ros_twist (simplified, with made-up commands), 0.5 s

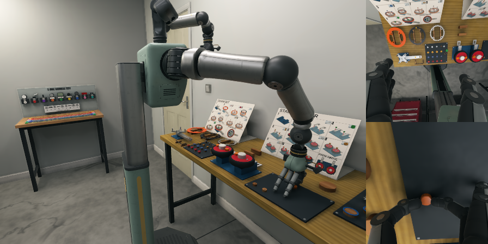R 493 -441 7, 0 0 -100, -99 -16 0, 15, tips 0 -19 129, 23 95 136, 0 14 131, -23 96 135. L 431 224 529, 0 0 -100, 0 -100 0, 126, tips 0 76 145, 23 -74 147, 0 -74 147, -23 -74 147. Base. Camera -208 -980 495, 34 91 -24, 93 -36 -3

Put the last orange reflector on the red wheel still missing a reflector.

right_twist: {linear: {x: -0.001, y: 0.002, z: 0.018}, angular: {x: 0.00, y: 0.00, z: 0.00}}
right_gripper: {position: 0.000}
right_thumb: {thumb_x: 0.000, thumb_y: 0.002, thumb_z: 0.000}
right_index: {index_x: 0.000, index_y: -0.014, index_z: 0.009}
right_middle: {middle_x: 0.000, middle_y: -0.002, middle_z: 0.000}
right_ring: {ring_x: 0.000, ring_y: -0.017, ring_z: 0.011}
left_twist: {linear: {x: 0.000, y: 0.000, z: 0.000}, angular: {x: 0.00, y: 0.00, z: 0.00}}
left_gripper: {position: 0.126}
left_thumb: {thumb_x: 0.000, thumb_y: 0.000, thumb_z: 0.000}
left_index: {index_x: 0.000, index_y: 0.000, index_z: 0.000}
left_middle: {middle_x: 0.000, middle_y: 0.000, middle_z: 0.000}
left_ring: {ring_x: 0.000, ring_y: 0.000, ring_z: 0.000}
cmd_vel: {linear: {x: 0.000, y: 0.000}, angular: {z: 0.000}}
